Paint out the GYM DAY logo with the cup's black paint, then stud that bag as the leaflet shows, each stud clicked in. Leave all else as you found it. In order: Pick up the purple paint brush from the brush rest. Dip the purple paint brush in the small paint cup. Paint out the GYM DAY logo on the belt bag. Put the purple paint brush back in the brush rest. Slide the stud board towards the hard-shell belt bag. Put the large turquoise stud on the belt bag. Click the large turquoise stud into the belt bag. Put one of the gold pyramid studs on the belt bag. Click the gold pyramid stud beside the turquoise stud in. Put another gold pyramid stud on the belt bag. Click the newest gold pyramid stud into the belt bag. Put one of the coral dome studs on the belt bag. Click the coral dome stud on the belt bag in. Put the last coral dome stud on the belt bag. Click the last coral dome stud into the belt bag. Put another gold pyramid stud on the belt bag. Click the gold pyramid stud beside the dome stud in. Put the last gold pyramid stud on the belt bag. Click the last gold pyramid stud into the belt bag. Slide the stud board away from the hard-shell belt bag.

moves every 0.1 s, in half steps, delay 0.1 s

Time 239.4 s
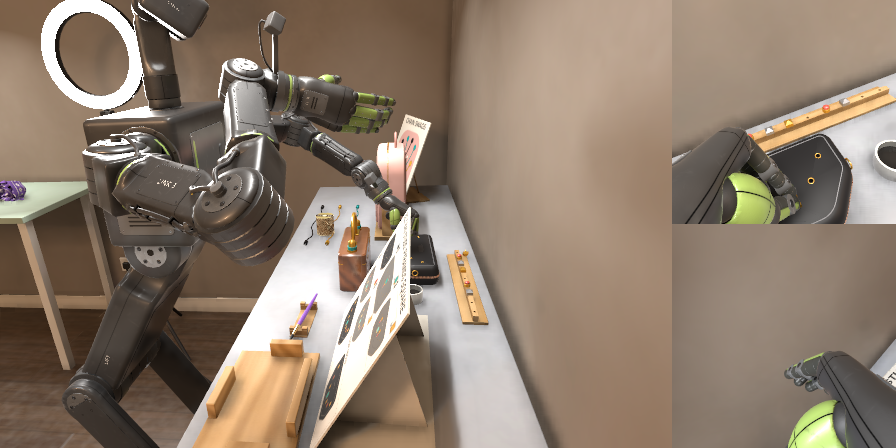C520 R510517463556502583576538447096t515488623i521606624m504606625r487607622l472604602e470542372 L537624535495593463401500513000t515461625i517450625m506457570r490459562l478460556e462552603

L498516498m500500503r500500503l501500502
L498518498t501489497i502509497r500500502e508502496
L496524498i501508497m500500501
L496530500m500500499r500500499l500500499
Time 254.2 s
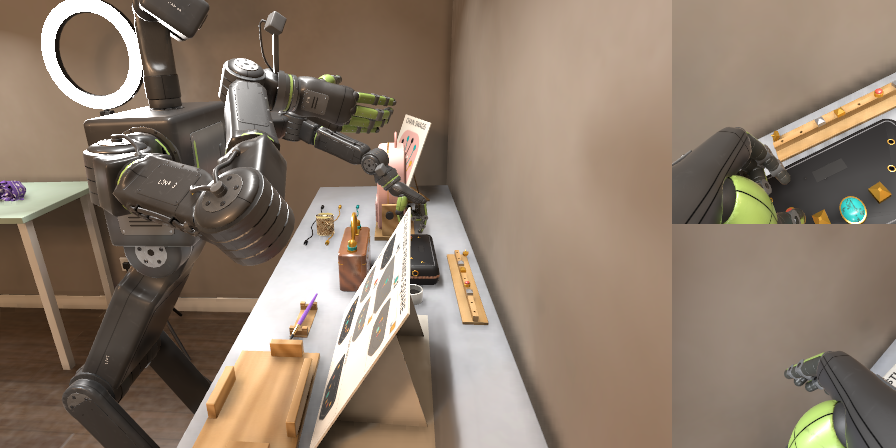C520 R510517463556502583576538447096t515488623i521606624m504606625r487607622l472604602e470542372 L548621552496596474401500512016t515475625i515432625m506457574r490460566l479461559e464549602

L545500411494500500500
L547500411492500500500
L547498411492500500500
L545498409494500500500
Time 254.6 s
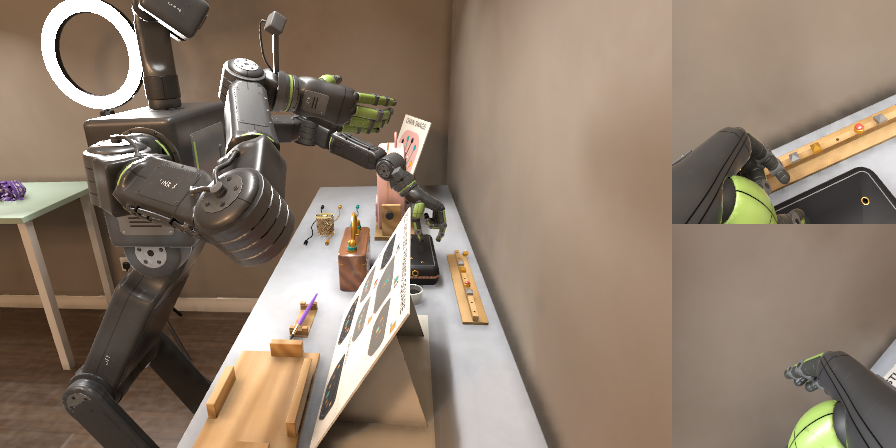C520 R510517463556502583576538447096t515488623i521606624m504606625r487607622l472604602e470542372 L558622533496595469401500513016t515475624i515432625m506457574r490460566l479461559e478553592

L543500409494500500500e559512435
L545500411492500500500e553510433
L539510425
L527530446496500498500
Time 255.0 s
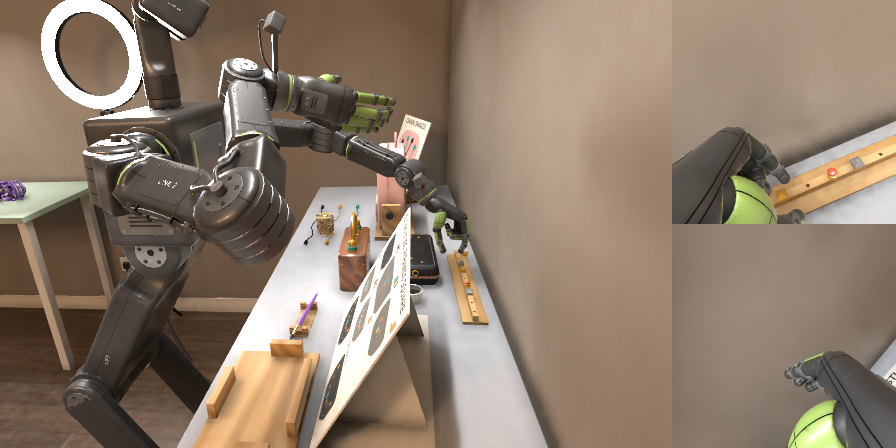C520 R510517463556502583576538447096t515488623i521606624m504606625r487607622l472604602e470541372 L568622513495593464401499514016t515475624i515432625m506457574r490460566l479461559e489556578

L516538466498500498500
L508532482
L504520492
hold
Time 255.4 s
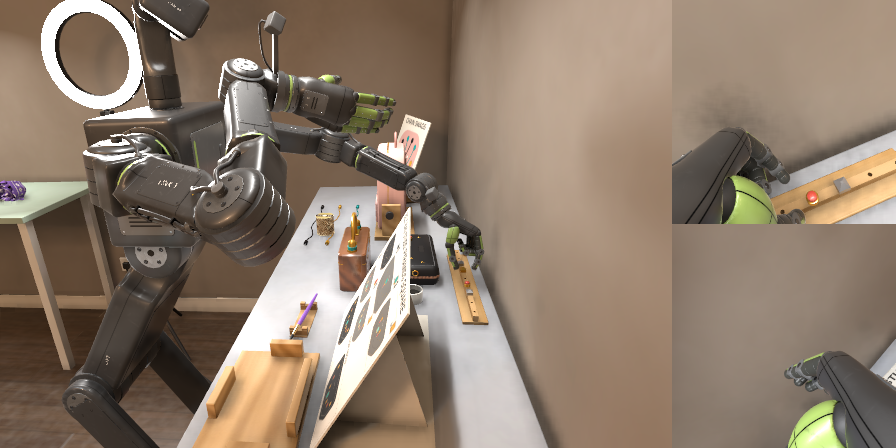C520 R510517463556502583576538447096t515488623i521606624m504606625r487607622l472604602e470541372 L572630506495593463401500514016t515475624i515432625m506457574r490460566l479461559e492561571

hold
hold
hold
hold
